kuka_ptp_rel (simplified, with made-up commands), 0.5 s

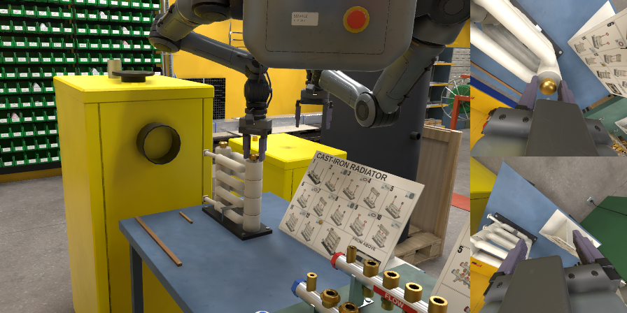R joints 30 -12 -28 79 11 -112 20, 535 6 347, 0 0 -100, 0 -100 0, 94. L joints 74 42 -104 117 -73 -22 148, 345 184 269, 0 0 -100, -26 -97 0, 42. Torso joints 680. Base. Camera -940 15 608, 95 17 -26, 18 -98 3

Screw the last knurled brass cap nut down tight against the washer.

R: PTP_REL {A1 0.02, A2 0.00, A3 0.00, A4 0.04, A5 0.00, A6 -0.06, A7 0.00}
L: PTP_REL {A1 0.33, A2 -0.07, A3 -0.41, A4 0.13, A5 0.17, A6 0.10, A7 12.60}
L: GRIP(0.5)
